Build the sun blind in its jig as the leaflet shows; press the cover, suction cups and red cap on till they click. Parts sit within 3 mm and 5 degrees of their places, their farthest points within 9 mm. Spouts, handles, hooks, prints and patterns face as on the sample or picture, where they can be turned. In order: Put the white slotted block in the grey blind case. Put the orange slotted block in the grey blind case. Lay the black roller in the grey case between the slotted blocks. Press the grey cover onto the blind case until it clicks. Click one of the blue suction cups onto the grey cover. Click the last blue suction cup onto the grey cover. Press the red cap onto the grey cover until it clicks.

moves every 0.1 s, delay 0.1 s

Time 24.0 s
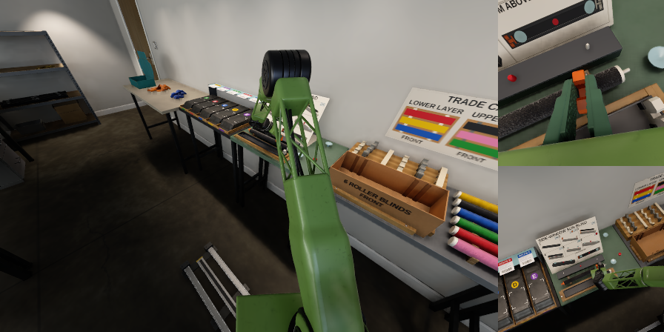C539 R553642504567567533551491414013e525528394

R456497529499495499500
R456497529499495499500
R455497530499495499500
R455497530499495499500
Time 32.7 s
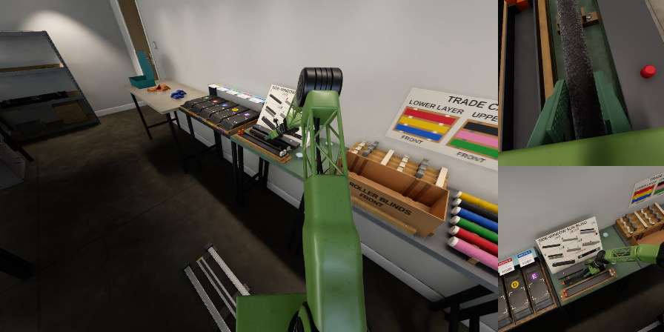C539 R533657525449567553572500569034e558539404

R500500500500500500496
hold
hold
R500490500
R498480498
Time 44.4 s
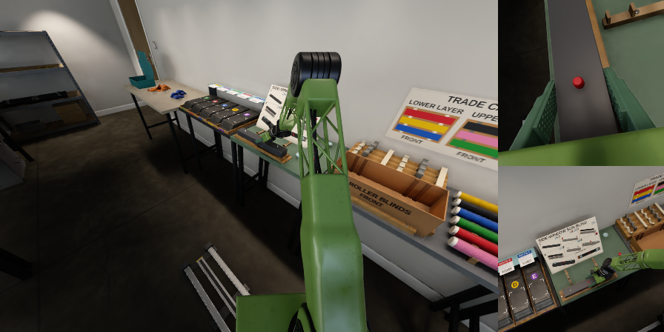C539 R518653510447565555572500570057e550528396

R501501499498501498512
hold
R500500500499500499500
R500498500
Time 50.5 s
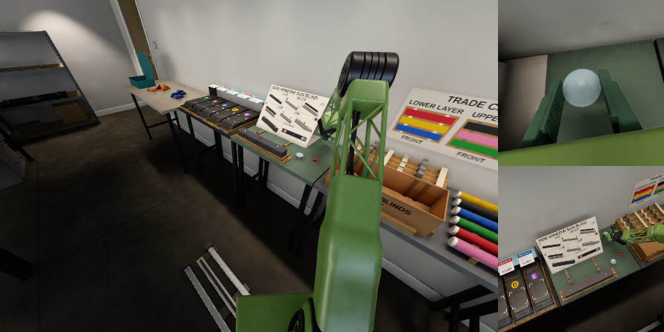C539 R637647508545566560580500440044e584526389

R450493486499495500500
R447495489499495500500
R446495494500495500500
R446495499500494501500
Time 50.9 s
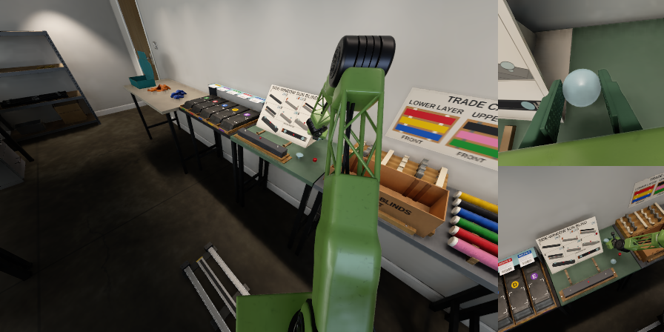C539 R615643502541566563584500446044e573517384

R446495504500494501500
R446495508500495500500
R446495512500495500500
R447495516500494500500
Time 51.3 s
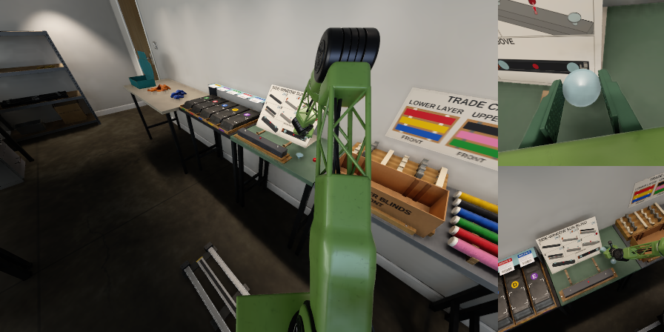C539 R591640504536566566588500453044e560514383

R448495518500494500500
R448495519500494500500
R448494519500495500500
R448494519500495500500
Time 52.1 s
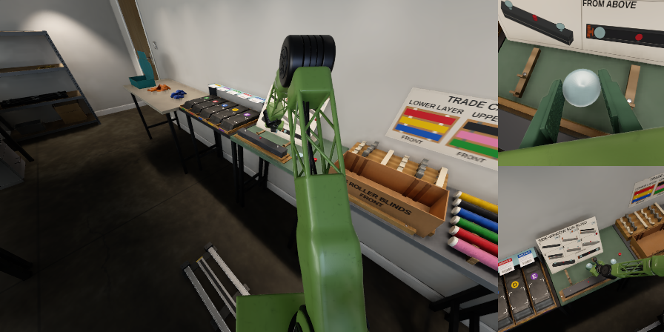C539 R545636520524566571595500468044e537518387

R448494519501494500500
R449495519501494500500
R449495519500495500500
R450496519500495500500
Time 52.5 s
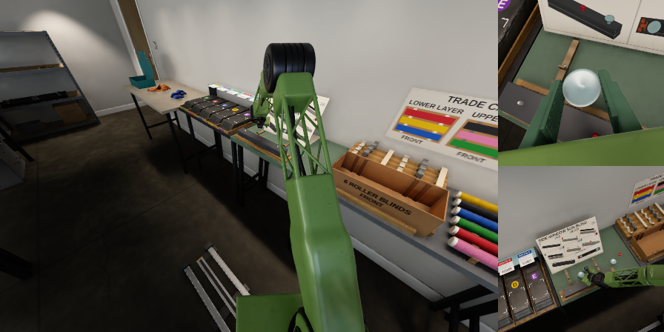C539 R523634528518566573597500476044e526523390

R453499518500495500500
R456506517500495500500
R462511514501496500500
R475516509
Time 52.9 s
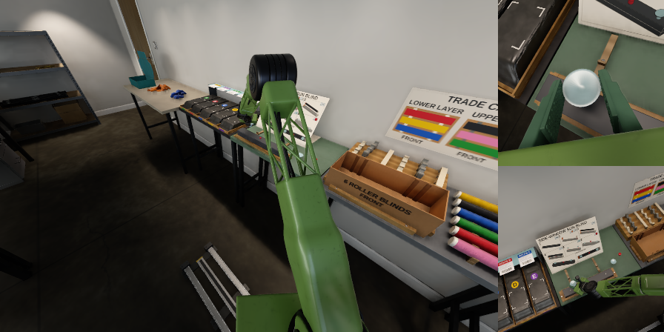C539 R500634537513566574599499483044e514532395

R489517505500499501500
R497511502500499501500
R499504500
hold
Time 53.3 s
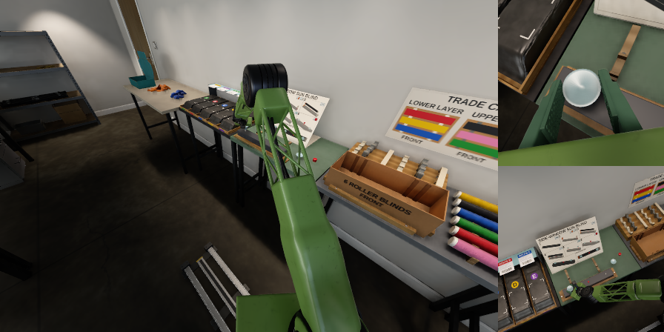C539 R495640538511566574599500485044e512536397

hold
hold
R500502500
R499505500
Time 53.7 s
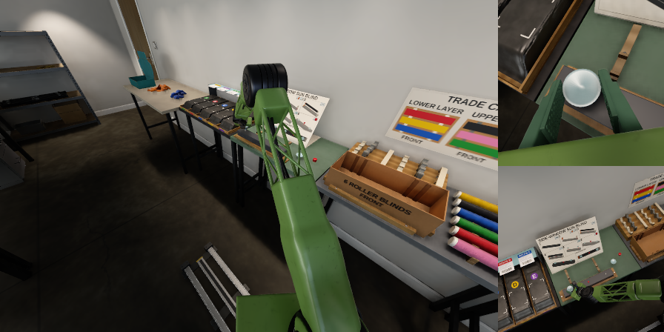C539 R495640538511566574599500485044e512535397

R499506500
R500505500
R500505500
R500506500
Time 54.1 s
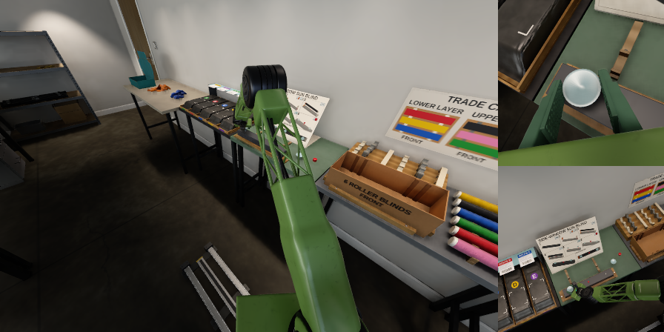C539 R495643538511566574599500485044e512537398

R500506500
R500505500
R500506500
R500506500
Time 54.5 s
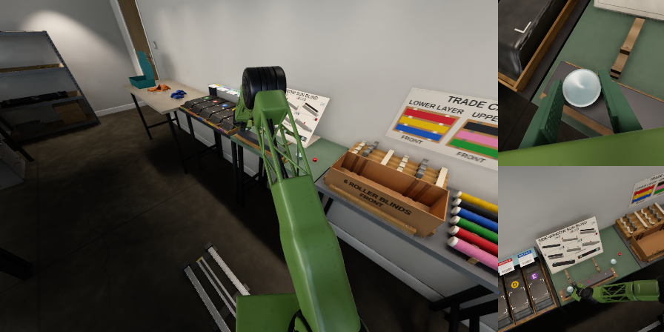C539 R495644538511566574599500485044e512538399

R500508500
R500510500
R500513500
R500515500
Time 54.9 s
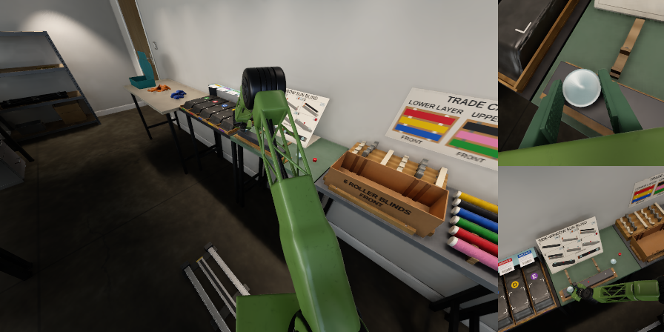C539 R495645539511565575599500485044e511538399

R500517501
R500519501
R501521501
R501523501
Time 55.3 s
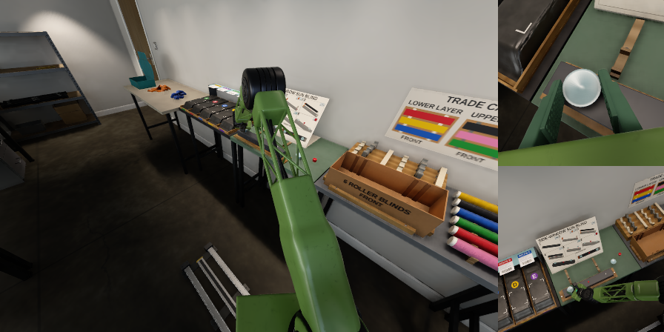C539 R495645539511564576599500485044e511538400

R500525501
R500503502499500500500
R500502501498500500500
hold
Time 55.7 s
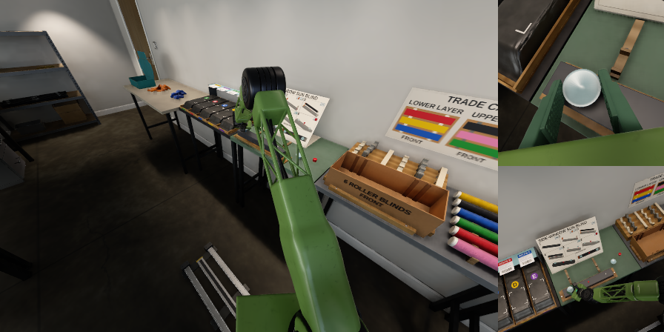C539 R495644539512565575599500485044e511538399

hold
hold
hold
R500502500498500501513
hold
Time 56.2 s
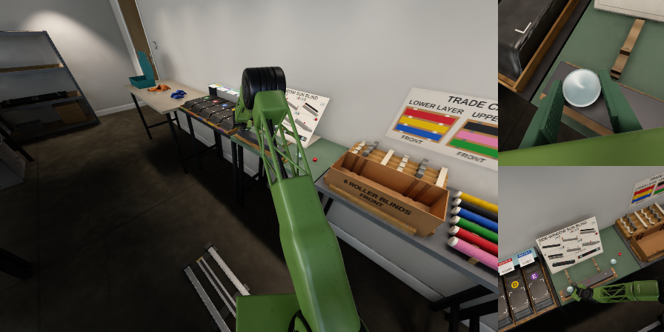C539 R495645539512565575599500485044e511538399

R500501499
R500498499
R500490499
R503482498
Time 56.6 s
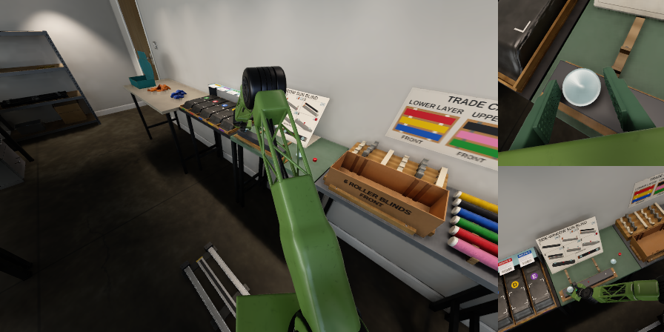C539 R495644538511566574599500485058e512538399

R513477492500501500500
R524478484500503500500
R533486477499504500500
R538493474499505500500
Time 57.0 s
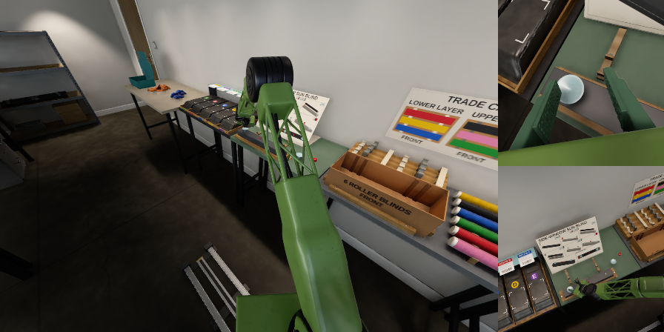C539 R504635532514566574598500481058e517528392

R542500472499506500500
R543503470499506500506
R545505470499506500500
R545505470499505500500
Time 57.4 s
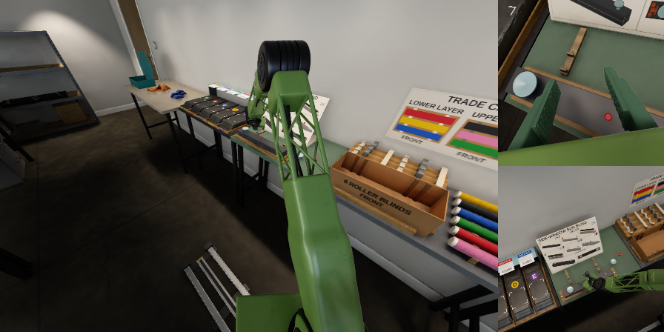C539 R523635519520567572596500473064e525519386

R544506470499505500500
R544505469499506500500
R544506469499506500500
R544505469499506500500
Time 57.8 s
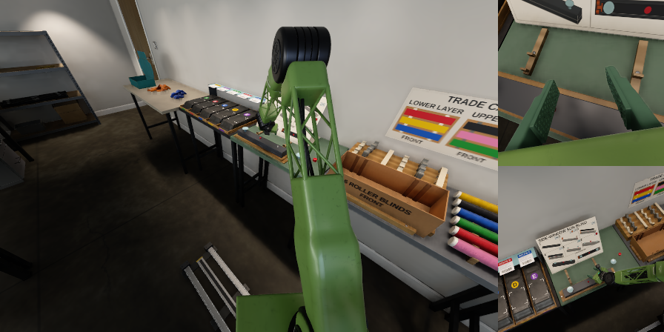C539 R542637506525568569594501465064e535512381

R545505469498506500500
R544505469498506500500
R544506469499506500500
R544507470499506500500
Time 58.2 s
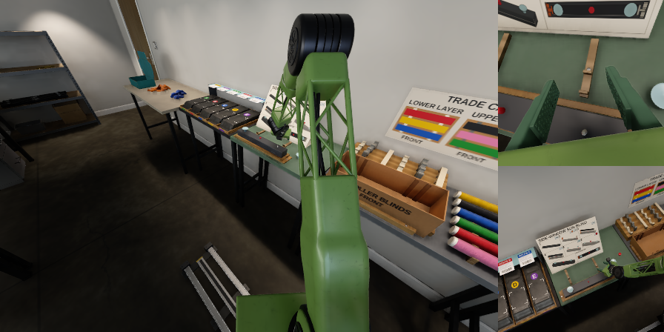C539 R561640492531569566590500457064e544507376

R542507472499506500500
R540510473499505500500
R535516476499504500500
R529519479499504500500
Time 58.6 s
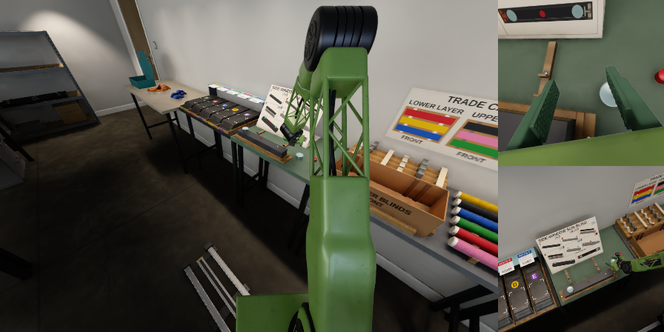C539 R577643481535570563587500452064e551506374

R518520487
R509519494500501500500
R503512498500501500500
hold
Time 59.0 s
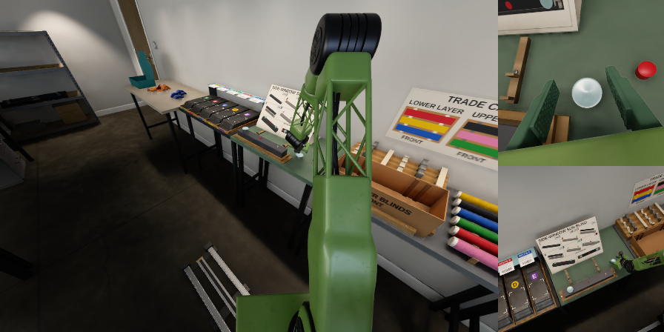C539 R584652476537570561586500449064e556509377

R500500500
hold
R500501500
R499506500
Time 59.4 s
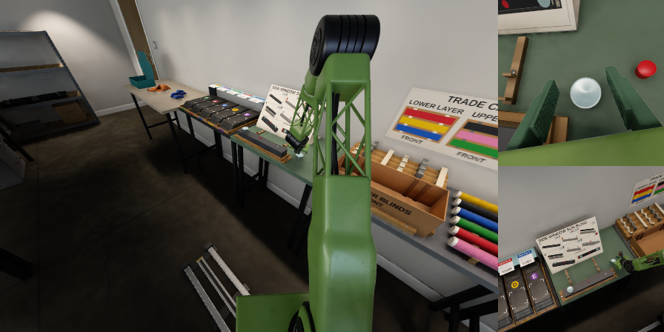C539 R584652476537570561586500448064e556509378

R500513500
R500518500
R500517500
R500513500
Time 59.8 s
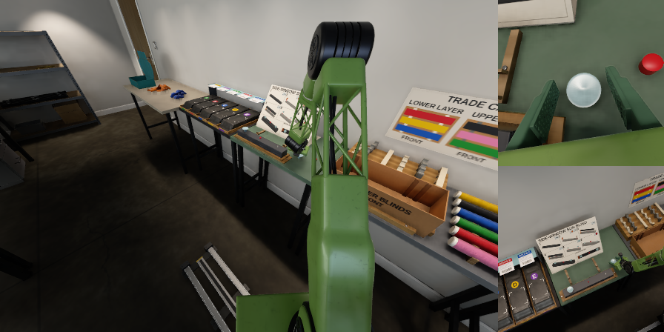C539 R584658476537570561586500448064e556512381

R500508500500500500473
R500504500
R500503500
hold
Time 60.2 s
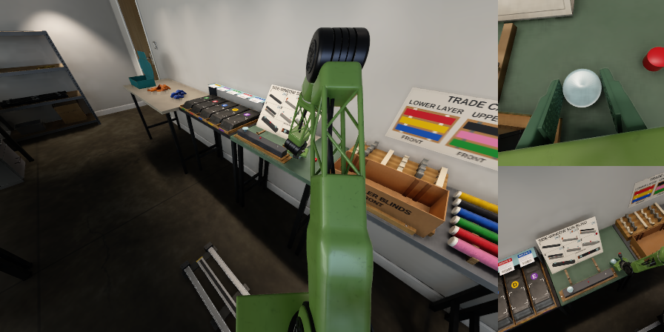C539 R584661477537570561586500448045e556515384

hold
R500492500
R498482500
R491474501500499500500
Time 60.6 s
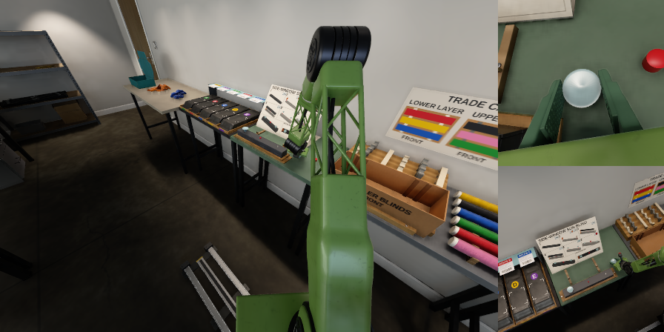C539 R584657476537570561586500448044e556512381

R481472504500498500500
R470473507500497500500
R462476508500496500500
R458480509500495500500
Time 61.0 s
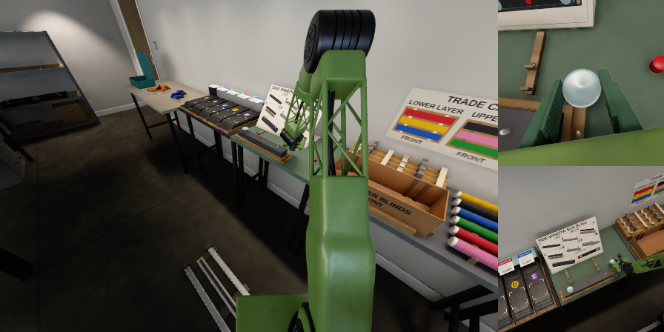C539 R574647479535570563587500451044e551507376

R455482509500495500500
R455485510500495500500
R460489509500496500500
R471497506500497501500
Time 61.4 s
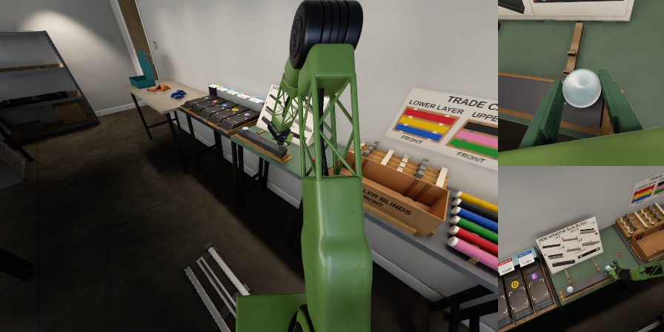C539 R553639483530570565591500458044e539503371

R482505504
R493506502500499500500
hold
hold
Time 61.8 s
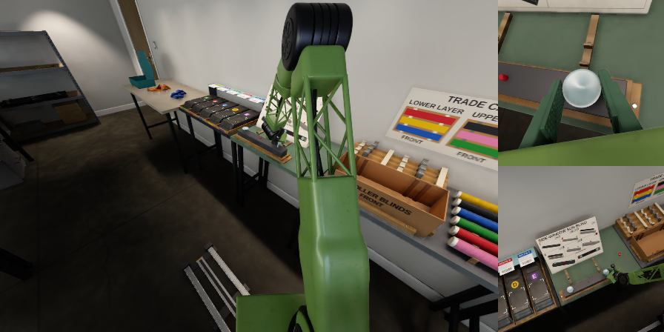C539 R548640484529570565592500460044e537505373

hold
R500501500
R499503500
R499505500
R500506500
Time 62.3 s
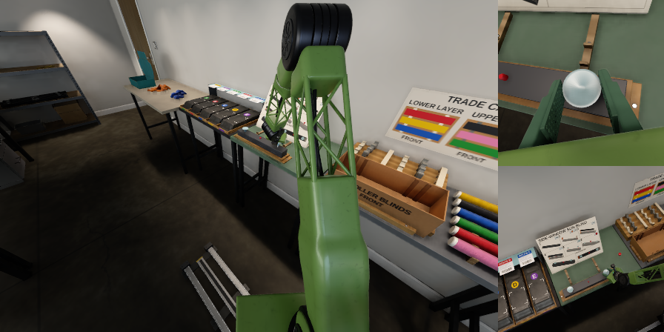C539 R548641484529570565592500460044e536505373

R500505500
R500506500
R500506500
R500506500
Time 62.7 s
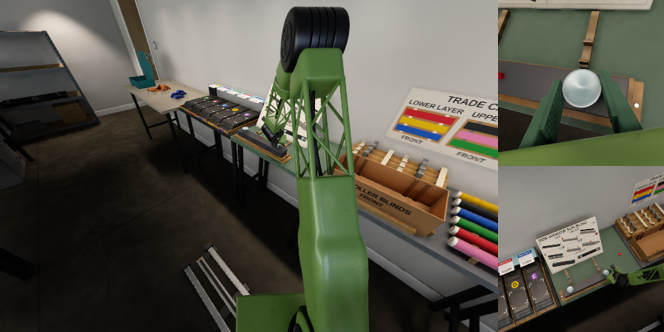C539 R548644484529570565592500460044e536507375

R500505500
R500505500
R500507500
R500509500
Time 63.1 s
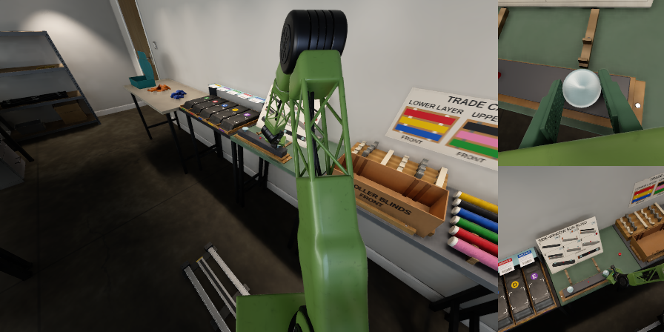C539 R548645484529570566592500460044e536507376

R500511500
R500513500
R500515500
R500517500
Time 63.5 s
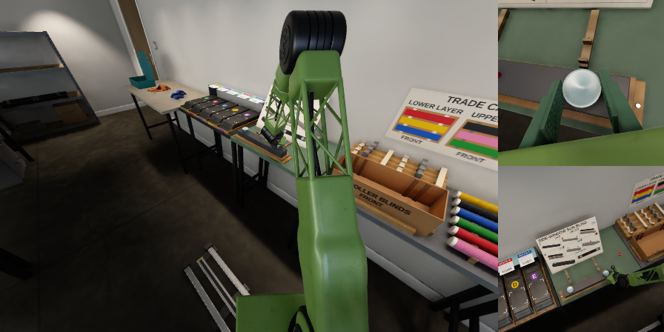C539 R548645485529568567592500460044e536507376

R500519500
R500501501500500500500
R500502501499500501500
hold
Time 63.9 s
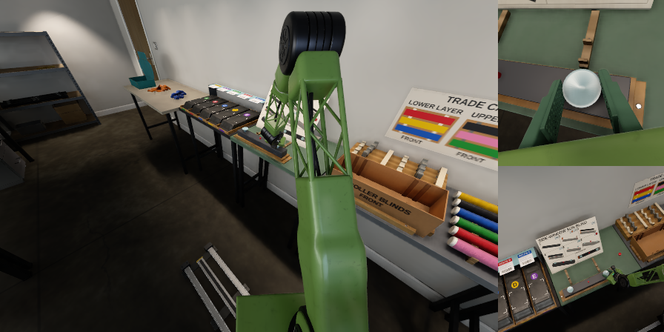C539 R548645484529568567592500460044e536507376

R500502500499500500500
hold
hold
R500501500499500501513
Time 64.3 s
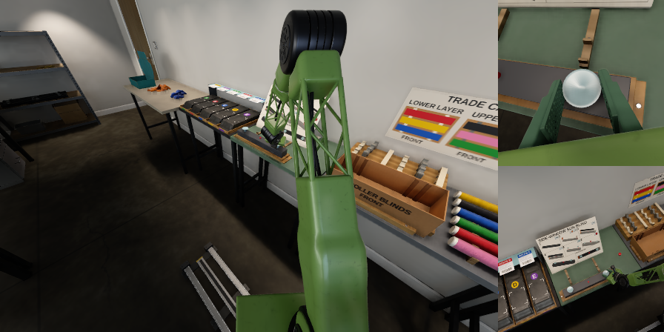C539 R548645484529569566592500460044e536507376

hold
R500500500499500500500
R500498500
R501490500
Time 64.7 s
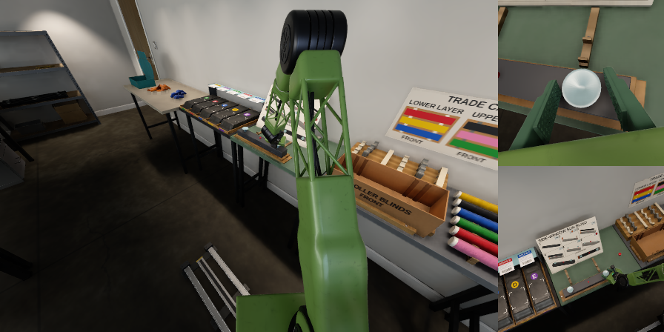C539 R548645484529570565592500460058e536507375

R504484499
R517483495500502500500
R532489492500504500484
R542496489500505500500
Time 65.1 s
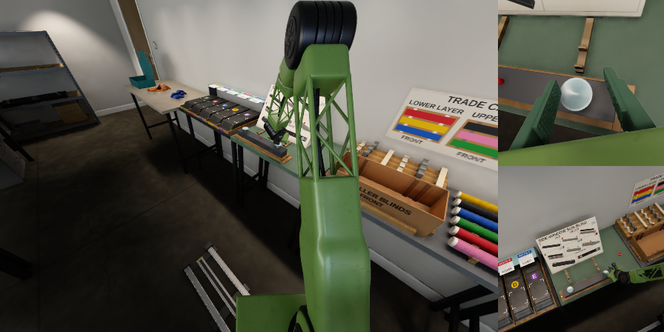C539 R555639482531570565590500457057e540503371

R545502488500506500500
R548506488500506500500
R549508487501506500500
R549509487501506499500
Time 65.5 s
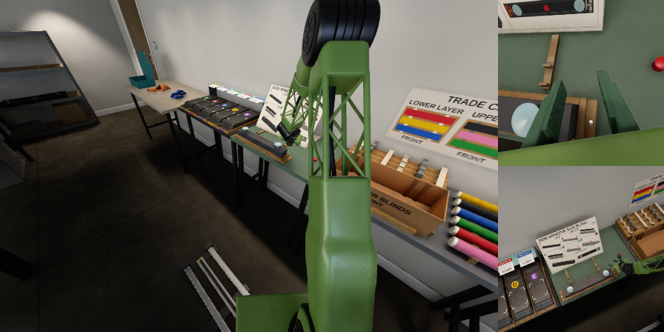C539 R573640478535570562587500451042e548502370

R548510487500507499500
R547511487500507500500
R545512488500506500500
R541514490500505499500
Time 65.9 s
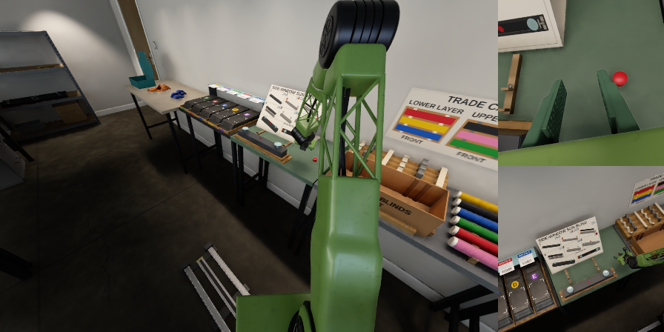C539 R594644472541569559582501442042e559504371

R535516491500504499500
R523518493500503500500
R512517496500502500500
R504510499
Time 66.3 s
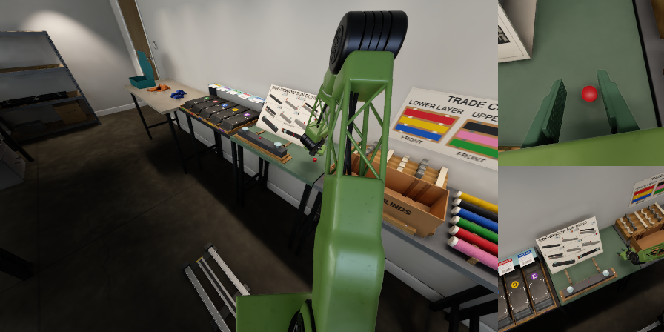C539 R607652468545569557579500438042e568507375

hold
hold
hold
R500507500
R500513500
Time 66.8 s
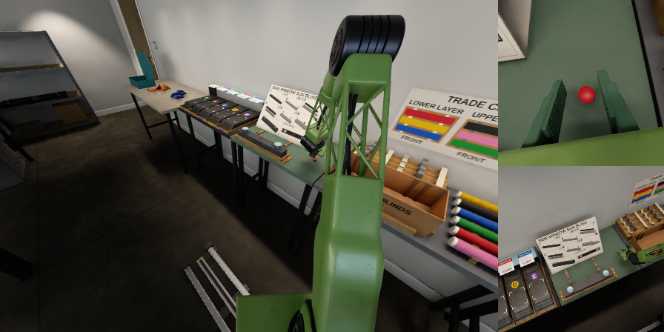C539 R608653468545569557578500438042e569510377

R500518501
R500516500
R500513500
R500509500500500500474
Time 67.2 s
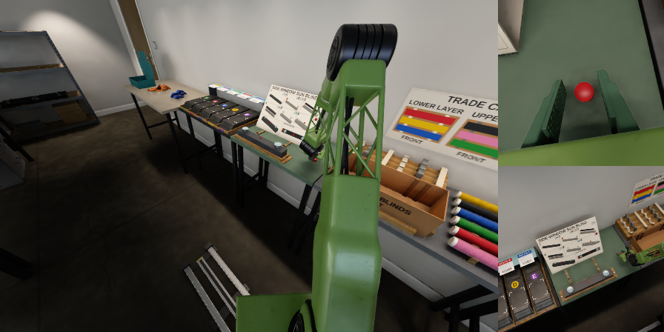C539 R608660468545569557578500438042e570514381

R500505500
R500502500
hold
hold
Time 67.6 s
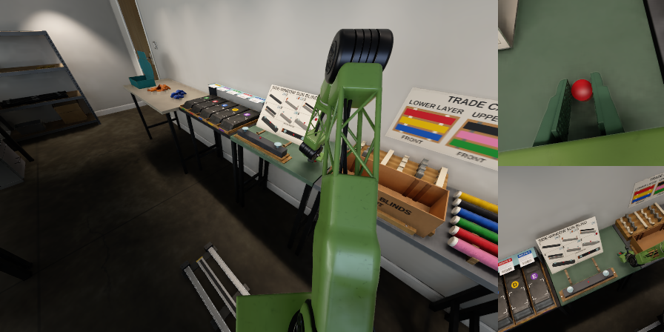C539 R608662468545569557578500438025e570515382

hold
hold
R499491500
R496481502
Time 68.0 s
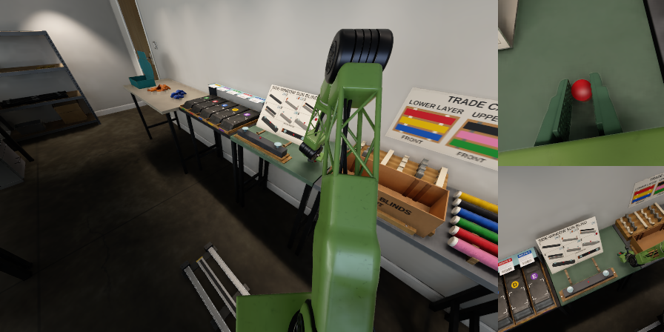C539 R608662468545569557578500438024e570515382

R487474506500498500500
R477475512500496500500
R468477517500494500500
R461482520500493500500
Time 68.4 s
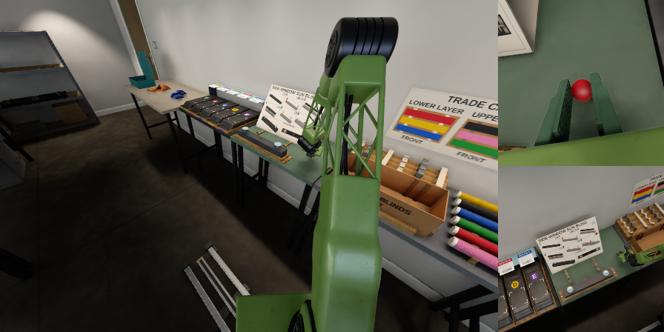C539 R600651472543569558581500441024e563508376

R457487522500492500500
R454488523500492500500
R453489524500492500500
R452490524500491500500
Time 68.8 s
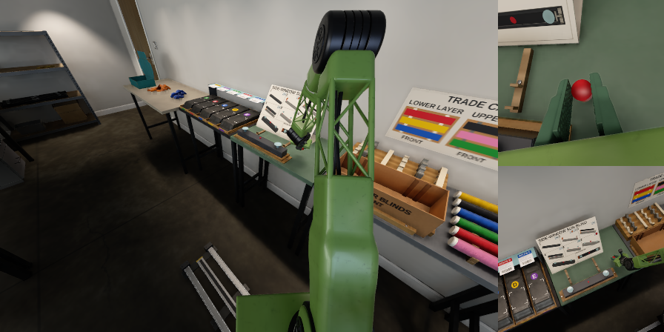C539 R581645482536569563587500451024e553507376

R453490524500491501500
R453490524500492501500
R453490525501492500500
R452491524501491500500
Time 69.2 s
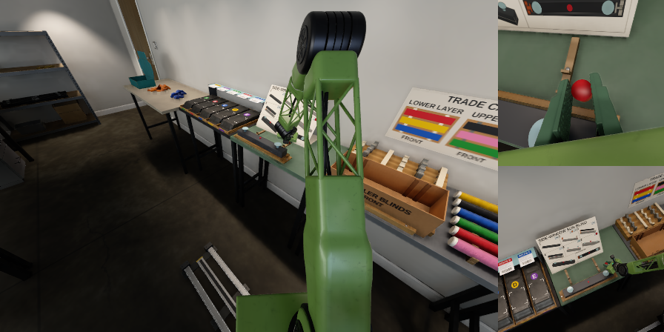C539 R560641492528569567592500462024e543508377

R452490524500491500500
R453490524500492500500
R453493523500492500500
R455496522500492501500
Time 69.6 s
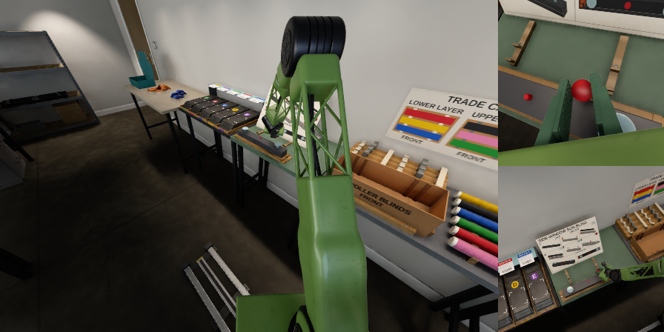C539 R542637502520569569596499472024e536510379

R459500521501492501500
R464506518501493500500
R476513512500496500500
R489515506500498500500
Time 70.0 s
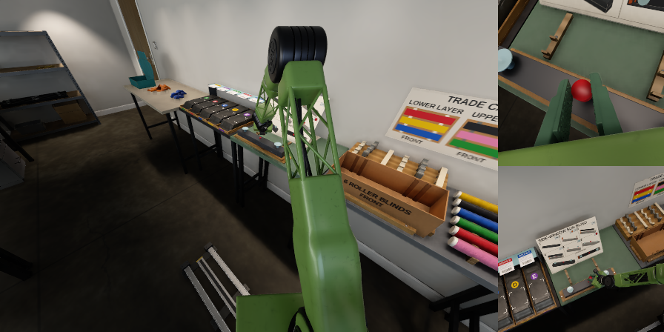C539 R524638511512569571599500483024e529515383

R497509502
hold
R500501500
R500501500
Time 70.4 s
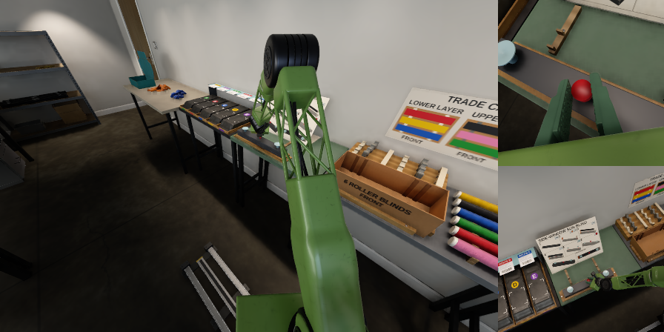C539 R521642512511569572599500485024e527517385

hold
R500502500
R500505500
R500506501
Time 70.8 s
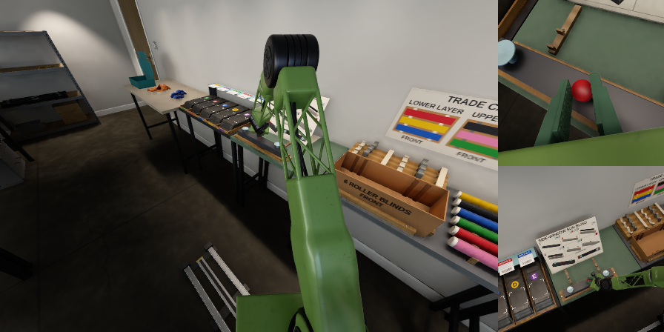C539 R521642512511569572599500485024e527518386

R500505500
R500505500
R500505500
R500505500
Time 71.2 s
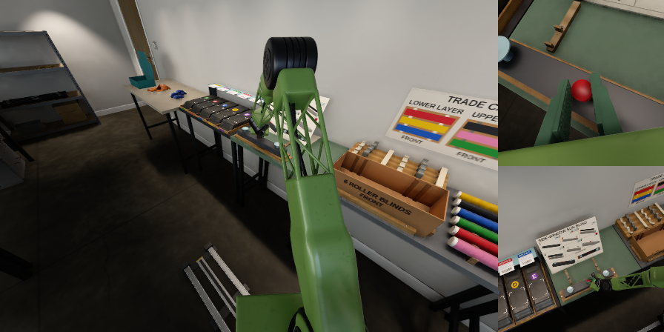C539 R521645512511569572599500485024e527519387

R500505500
R500505500
R500506500
R500508500
